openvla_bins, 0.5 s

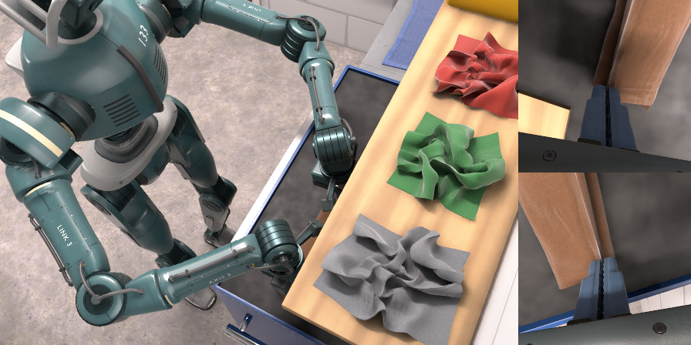R 83 235 1001, 26 57 78, 83 29 -48, 2. L 192 65 1083, 27 55 79, -83 -29 48, 2. Base. Camera 1417, -12 -50 -86

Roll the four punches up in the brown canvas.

135 132 130 123 135 125 6 134 132 128 124 135 125 3 128 128 128
